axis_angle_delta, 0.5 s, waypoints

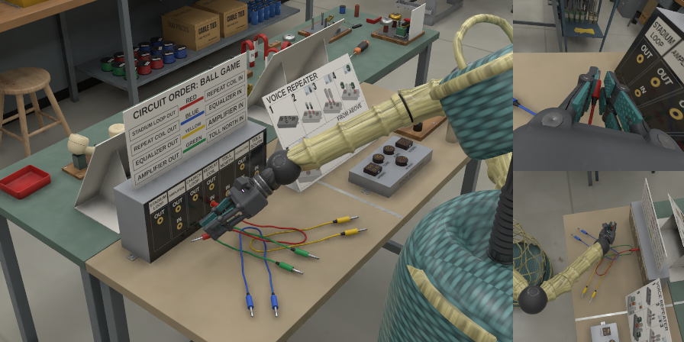R 788 -31 116, 24 81 -54, 96 -29 1, 13. Camera -275 743 1139, 63 -55 -55, -66 -75 0

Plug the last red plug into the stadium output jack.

position: 0.3 2.8 2.5; rotation: 0.05 -0.03 -1.00 29.0; gripper: 0.0
